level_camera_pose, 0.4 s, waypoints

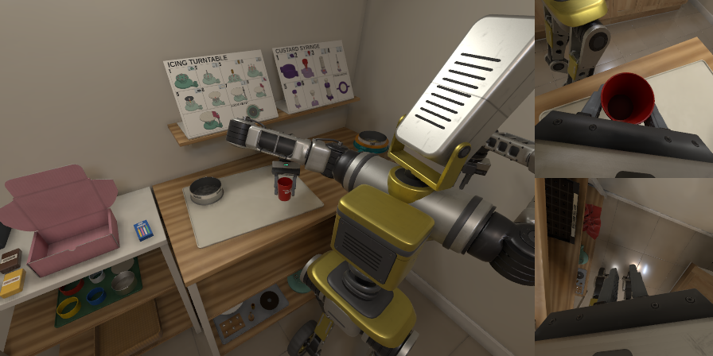R 720 598 765, 0 100 0, 88 0 -48, 20. L 54 622 765, -9 70 -71, -99 0 13, 56. Base. Camera 725, -1 58 81, 100 2 0
R680649441500600500588500452020 L514655441491570429401500513056 B500500500

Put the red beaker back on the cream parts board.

L508669436484569430403500523053
